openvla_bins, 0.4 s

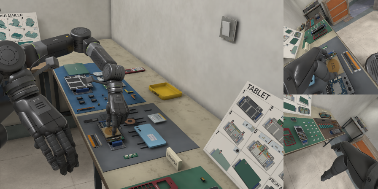R -192 130 650, -3 91 42, 82 26 -52, 96, tips 15 -12 123, 21 106 124, 4 106 125, -13 107 122, -28 104 102. L -119 132 1156, -18 92 34, -40 -39 83, 33, tips 15 -14 125, 16 -80 126, 6 -44 66, -9 -40 58, -21 -39 53. Base. Camera 647, 2 -91 -42

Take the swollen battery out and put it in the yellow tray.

128 128 128 128 128 128 255 128 128 128 128 128 128 128 128 128 128 128 128 128 128 128 129 123 126 128 128 128 48 128 128 128 128 128 128 128 127 127 127 127 127 128 128 128 128 128 128
